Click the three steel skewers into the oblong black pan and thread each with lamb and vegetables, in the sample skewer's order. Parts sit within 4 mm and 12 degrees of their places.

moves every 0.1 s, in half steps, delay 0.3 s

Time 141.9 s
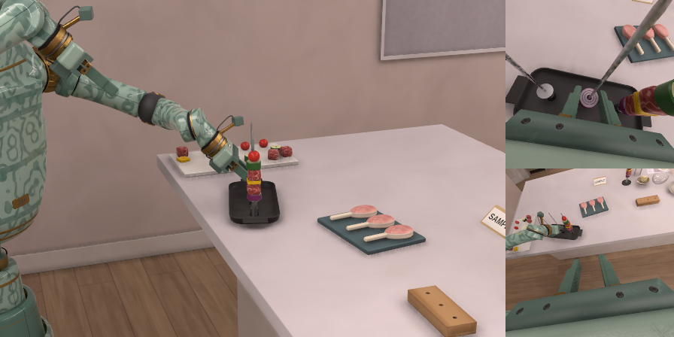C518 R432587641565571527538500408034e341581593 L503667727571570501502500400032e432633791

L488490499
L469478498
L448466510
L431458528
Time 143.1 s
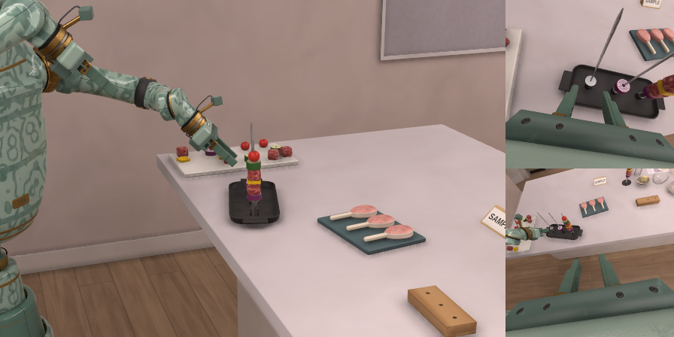C518 R432587641565571527538500408034e341581593 L489659750571571501502500400043e423626816

L548508601500506500500
L551508598500506500500
L551508598500506500500
L554508599499506498500
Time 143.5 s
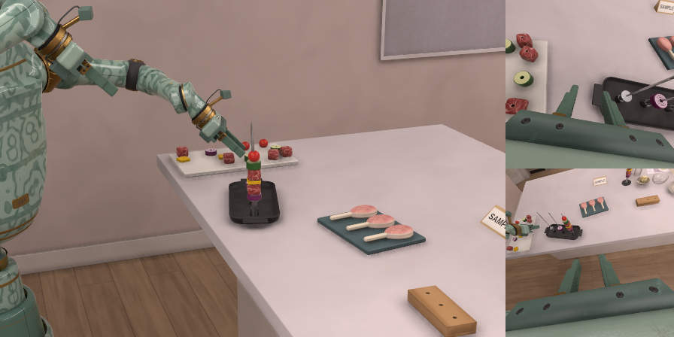C518 R432587641565571527538500408034e341581593 L496661773571571499499500400043e413616831

L553512597499504498500
L553518597500504500500
L548524584
L536524563500502500500
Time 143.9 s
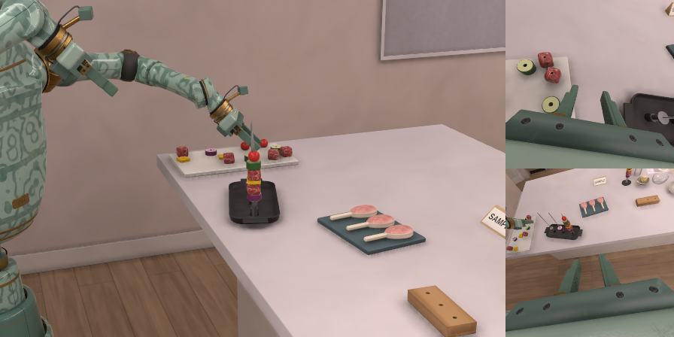C518 R432587641565571527538500408034e341581593 L507663794570571496495500400043e409610835

L521518539
L507508516
hold
hold
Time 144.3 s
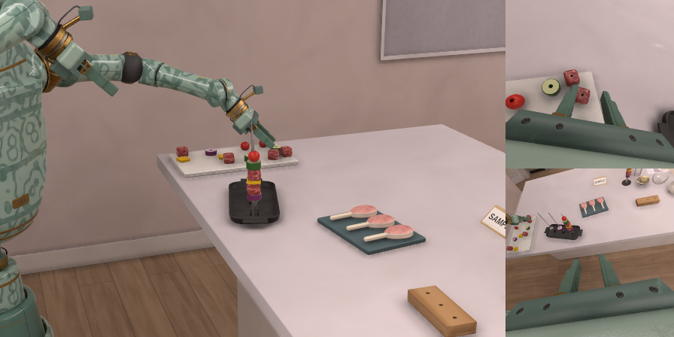C518 R432587641565571527538500408034e341581593 L517667812570571495493500400043e410613834

L499500498
hold
hold
L499500498
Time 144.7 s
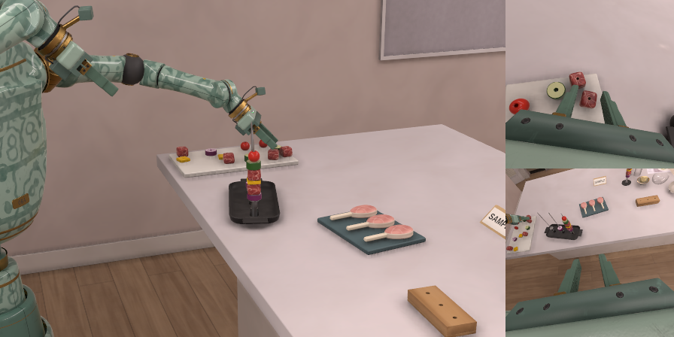C518 R432587641565571527538500408034e341581593 L518668814570571495493500400043e411613833

hold
L499500498
hold
hold
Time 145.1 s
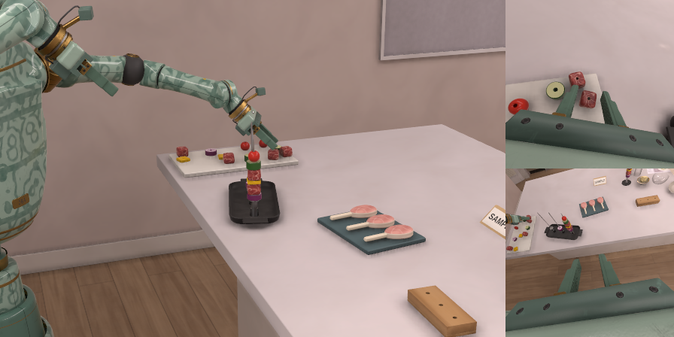C518 R432587641565571527538500408034e341581593 L518669814570571495493500400043e411613833

L500500500500500500496
L499502498
L499506498500502500500
L499510498
L499510498500502500500
L499510498
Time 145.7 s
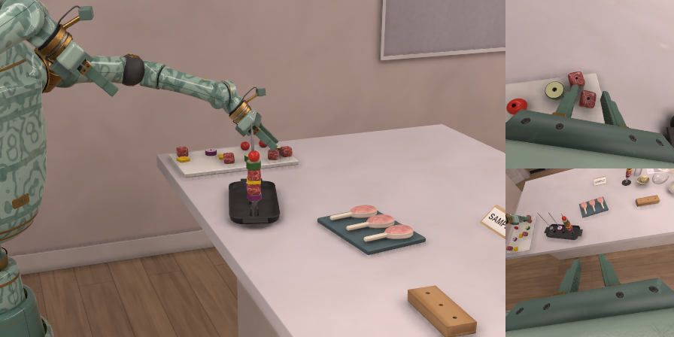C518 R432587641565571527538500408034e341581593 L518669813570571495493500400043e411614833

L500510500
L500510500
L500510500
L498510501
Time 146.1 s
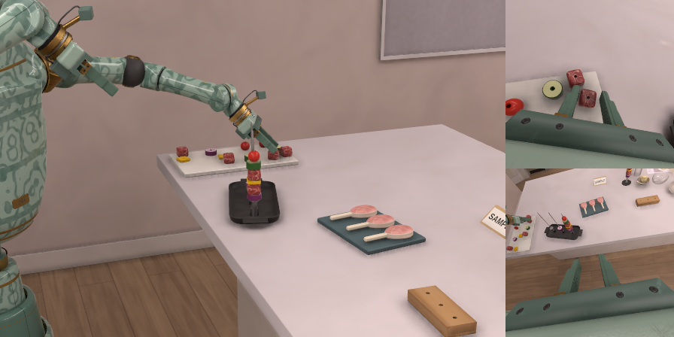C518 R432587641565571527538500408034e341581593 L518672813570571494491500400039e411615833

L498510501
L500508500
L500508500
hold
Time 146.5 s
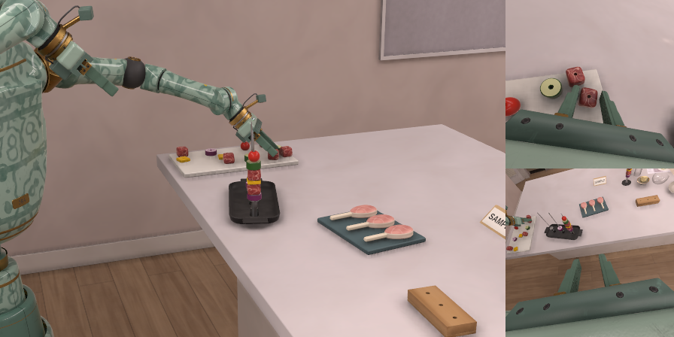C518 R432587641565571527538500408034e341581593 L518674813570571494491500400039e412616832

hold
hold
hold
hold
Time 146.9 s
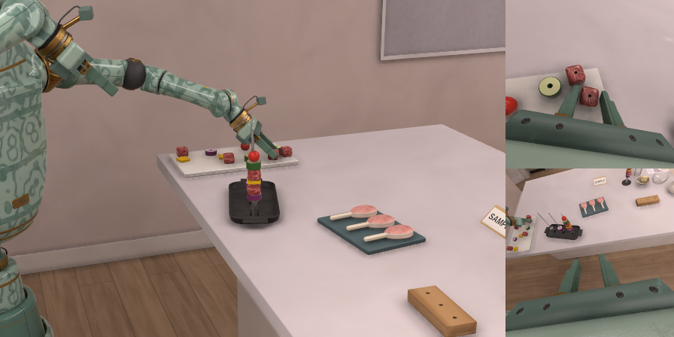C518 R432587641565571527538500408034e341581593 L518675813570571494491500400039e412616832

L499498503
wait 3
L498500501500500500497
hold
L500498500500500500497
L499498498
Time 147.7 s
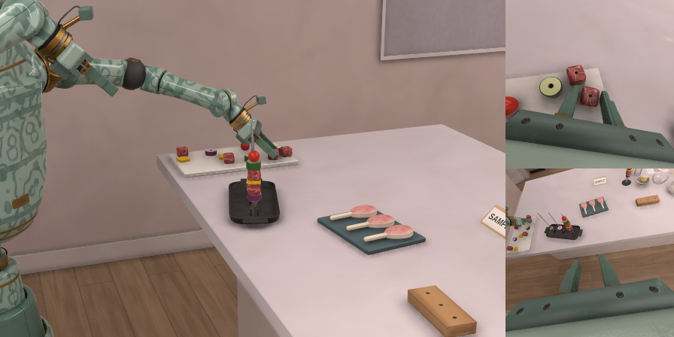C518 R432587641565571527538500408034e341581593 L518675813570571494491500400038e412616832

L499498498500500500497
L498500501
hold
hold
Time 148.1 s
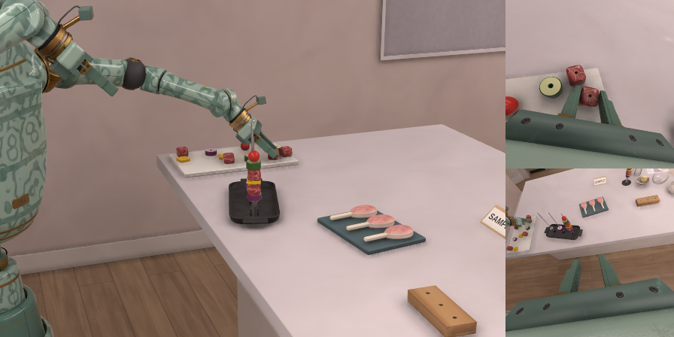C518 R432587641565571527538500408034e341581593 L518675813570571494491500400031e412616832

L500488500
L499466498
L496438491
L491414480
L486410458
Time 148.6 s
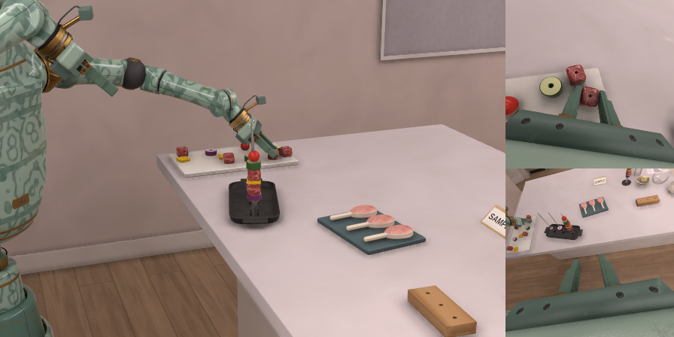C518 R432587641565571527538500408034e341581593 L518675813570571494491500400031e412616832

L478422435500498500500
L474438420500496500500
L473444414500496500500
L472444410500496500500
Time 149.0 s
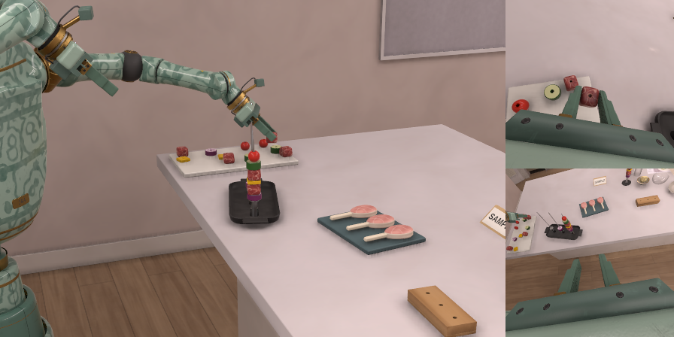C518 R432587641565571527538500408034e341581593 L517659809570571494492500400031e410610834

L472444410500496500500
L472446410500496500500
L472448410500496500500
L472446410500496500500
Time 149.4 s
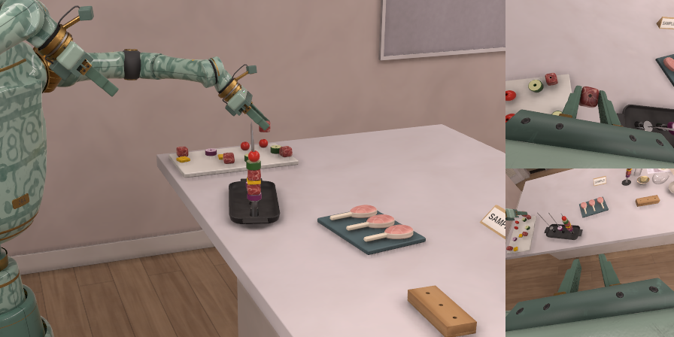C518 R432587641565571527538500408034e341581593 L511647791571571496495500400031e412610833

L470446411500496500500e545502452
L471446412
L472448412500496500500
L471454408
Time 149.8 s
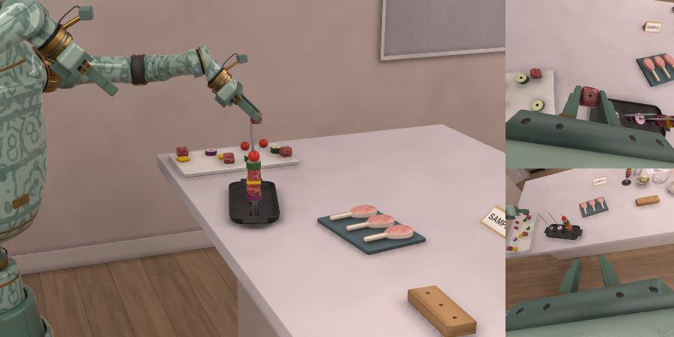C518 R432587641565571527538500408034e341581593 L505635772571571499498500400031e420613825

L469464404500498500500
L468478401500498500500
L467492399
L470502411500498500500
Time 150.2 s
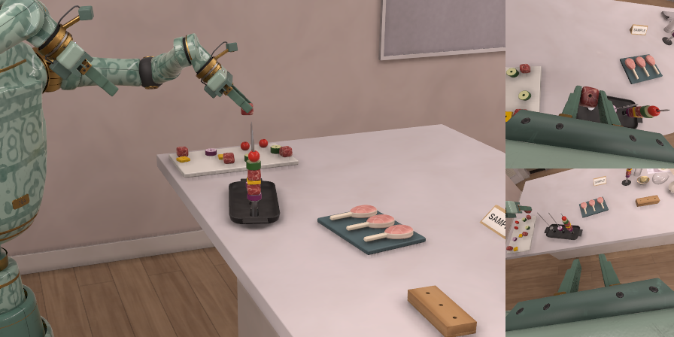C518 R432587641565571527538500408034e341581593 L499625753571570500501500400031e430612813

L477508432
L486508458
hold
L498500496
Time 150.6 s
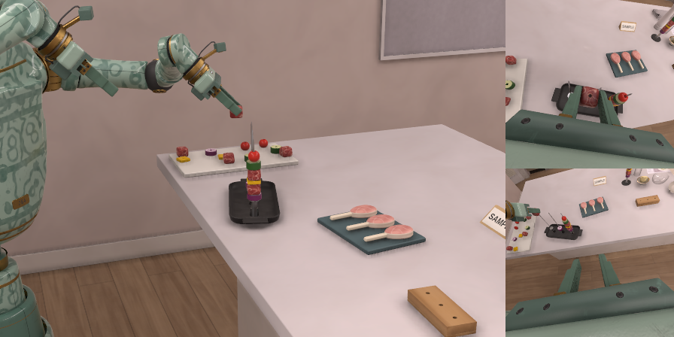C518 R432587641565571527538500408034e341581593 L492622732571570501502500400031e437611796

L498500501
hold
L512500501
L533502501
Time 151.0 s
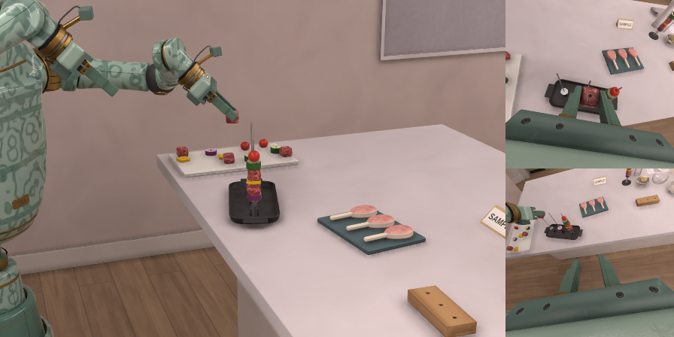C518 R432587641565571527538500408034e341581593 L491624727571571502502500400031e439611791

L548504501
L553504501
L542506501
L525510502
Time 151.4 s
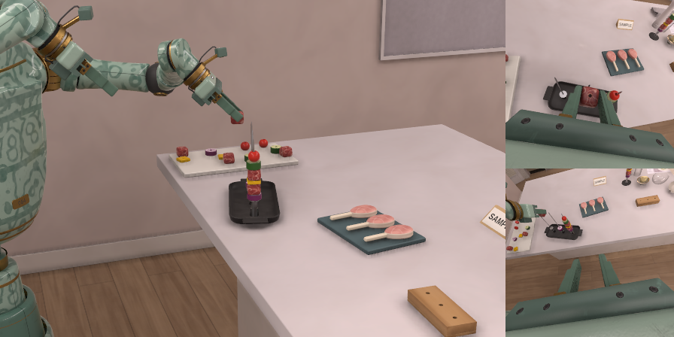C518 R432587641565571527538500408034e341581593 L495624727571571502502500400031e439612791

L512514501
L503520501500500500500
L500532500
L500546500
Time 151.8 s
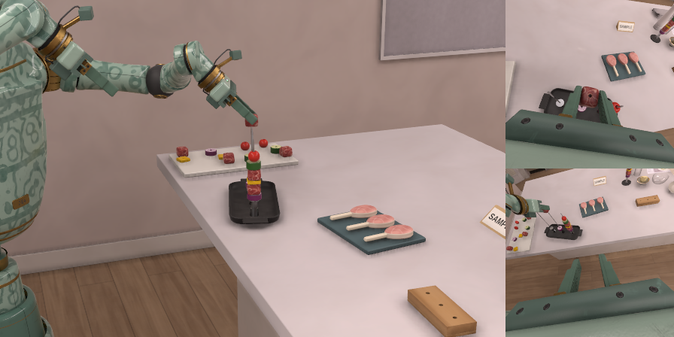C518 R432587641565571527538500408034e341581593 L503626727571571501502500400031e439613788

L501564502
L499582503
L498594501
L500596500
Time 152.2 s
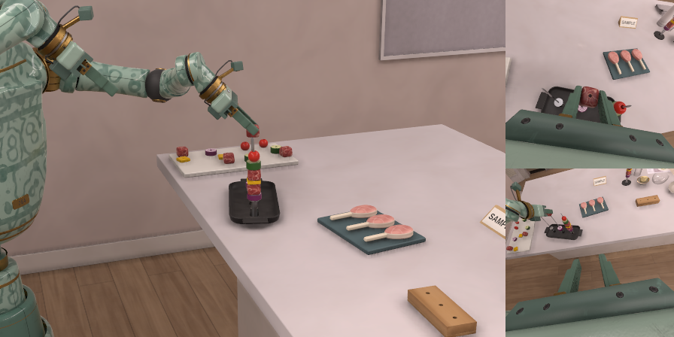C518 R432587641565571527538500408034e341581593 L503634727571571501502500400031e438616789

L500586500
L498572501
L498548501
L498522501
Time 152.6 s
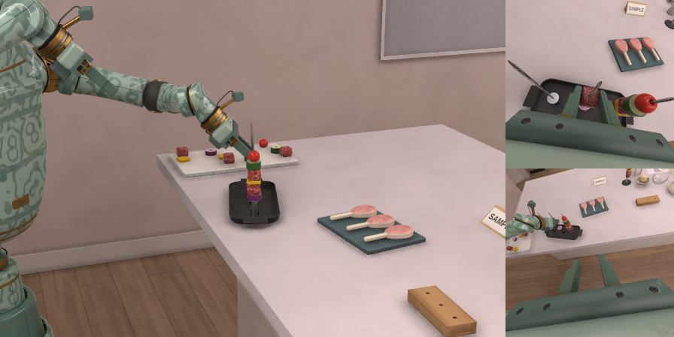C518 R432587641565571527538500408034e341581593 L503654727571571501502500400031e436624791

hold
hold
hold
L500498500500500500509
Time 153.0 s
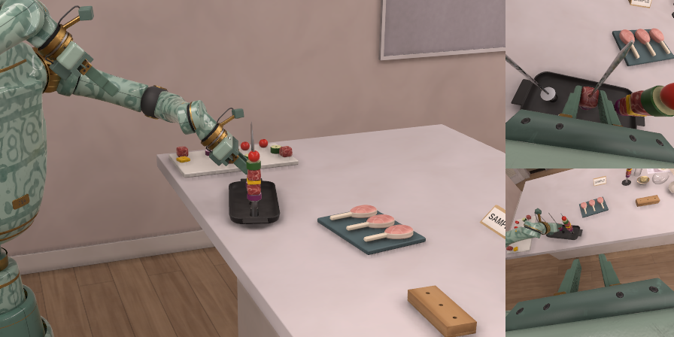C518 R432587641565571527538500408034e341581593 L503663727571571501502500400031e434628791

hold
hold
hold
L487494501
L467484499
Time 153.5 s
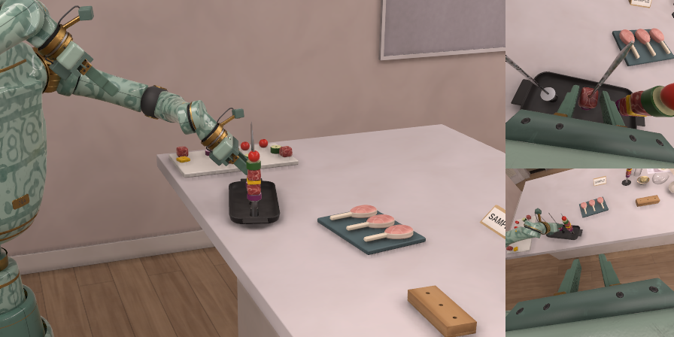C518 R432587641565571527538500408034e341581593 L503663727571571501502500400040e434628791

L441474500500496500500
L415470500500490500500
L405474502500482500500
L409486507500472500500
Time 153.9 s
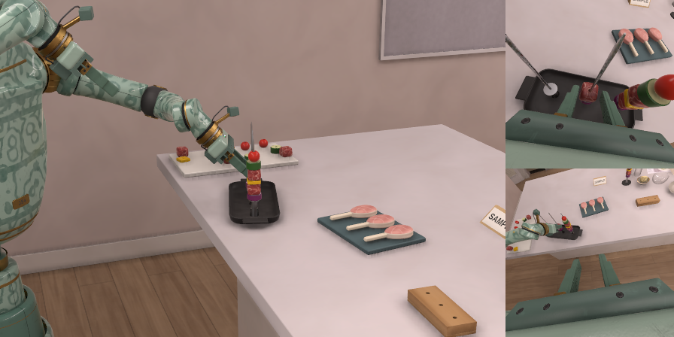C518 R432587641565571527538500408034e341581593 L499660727571571501502500400040e434628792

L427496517503464501500
L448502531503460501500
L468502542500460500500e510478498
L480504554499460498500e517446514
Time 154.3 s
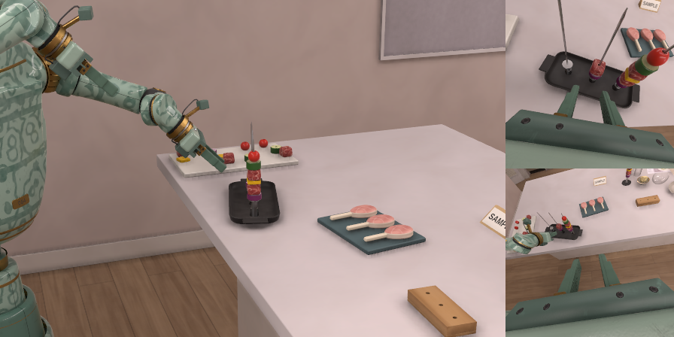C518 R432587641565571527538500408034e341581593 L480657728570571512517499402040e433630792

L492504567500460500500e518428525
L500504574501460502500e512430527
L505504576501460502500e508434529
L505506576500460500500e505440526
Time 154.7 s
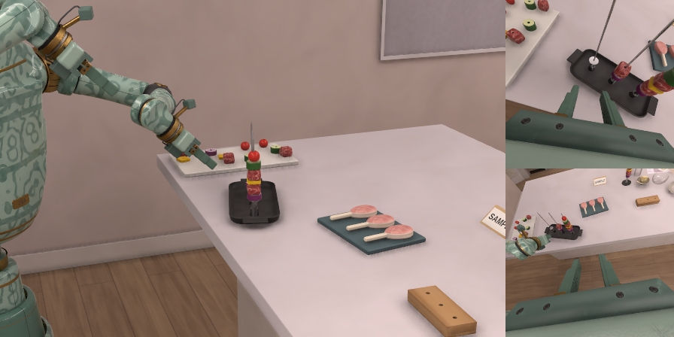C518 R432587641565571527538500408034e341581593 L474657737564570531544499410040e435627791

L506506578500460500500e500446526
L506506578500462500500e497452528
L505506576498462501500e493472525
L504506575498462501500
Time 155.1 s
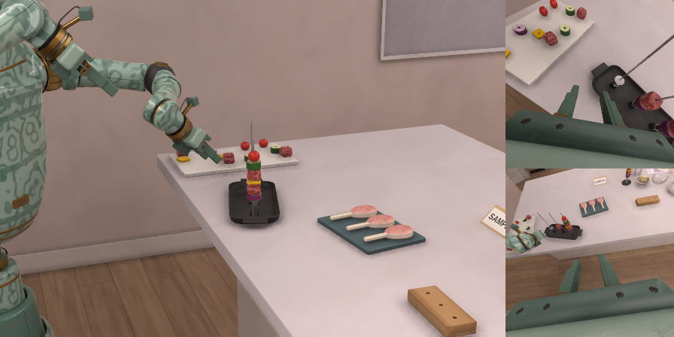C518 R432587641565571527538500408034e341581593 L475659754552570548568500427040e436613797

L505506576501460502500
L504506575501462502500
L503506573500462500500
L503506573500462500500
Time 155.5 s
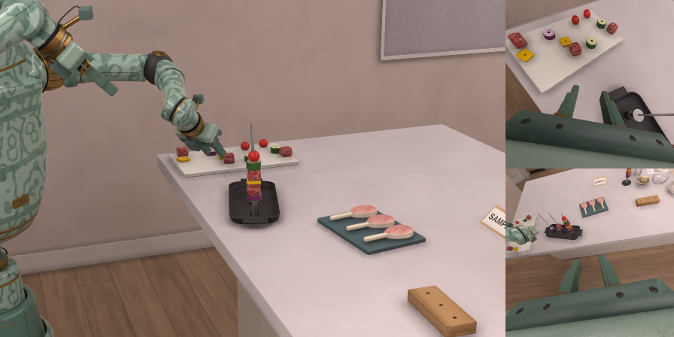C518 R432587641565571527538500408034e341581593 L476660770537571560586499449040e435607803

L504506575500462500500
L503506573500462500500
L503506573500462500500
L503506573500462500500
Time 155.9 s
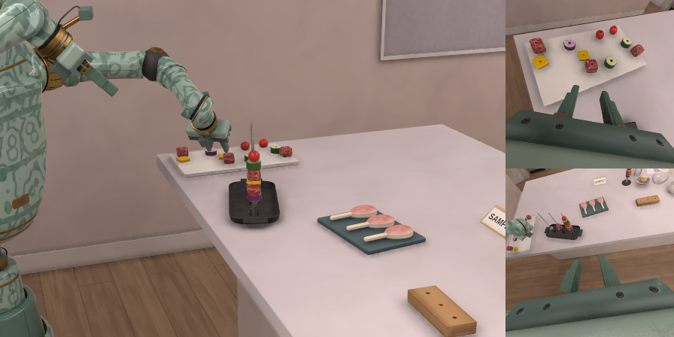C518 R432587641565571527538500408034e341581593 L477662786518571568597500475040e433605808

L503510577500464500500
L503518588500466500500
L505522585500472500500
L504522570500484500500
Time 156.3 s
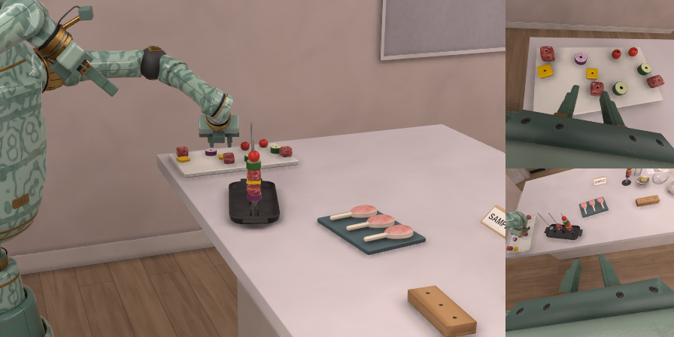C518 R432587641565571527538500408034e341581593 L478663801498571571600500503040e431605812

L504516544
L502508519
hold
hold
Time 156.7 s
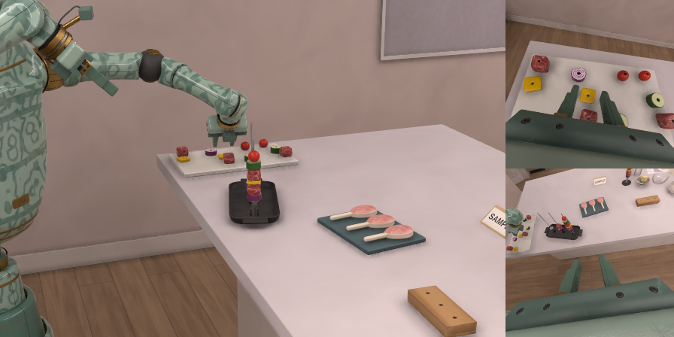C518 R432587641565571527538500408034e341581593 L479668818485571569598501520040e429607815

hold
L497500503
L495502504499504498500
L495506504
L496510502500502500500
